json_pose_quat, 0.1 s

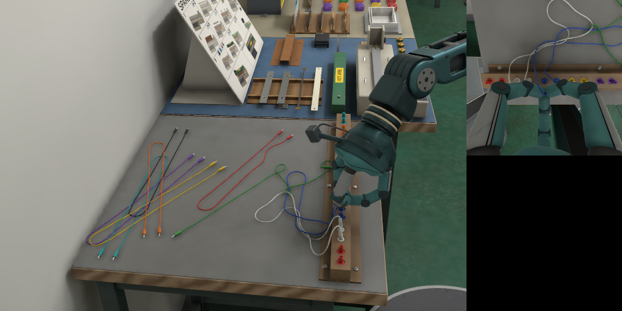R 314 175 62, 24 0 -97, -50 -86 -12, 0, tips 0 -8 135, 9 5 136, -6 3 136. Base. Camera 349 978 677, 16 -83 -54, -99 -16 -6
{"arm": {"position": [0.314, 0.175, 0.062], "rotation": [0.032, -0.957, 0.264, -0.117], "gripper": 0.000, "thumb": [0.000, -0.008, 0.135], "index": [0.009, 0.005, 0.136], "middle": [-0.006, 0.003, 0.136]}, "base": [0.000, 0.000, 0.000]}

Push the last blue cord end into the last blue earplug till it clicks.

{"arm": {"position": [0.315, 0.175, 0.061], "gripper": 0.001, "thumb": [0.000, 0.002, 0.128], "index": [-0.006, -0.004, 0.124], "middle": [0.006, -0.004, 0.124]}}
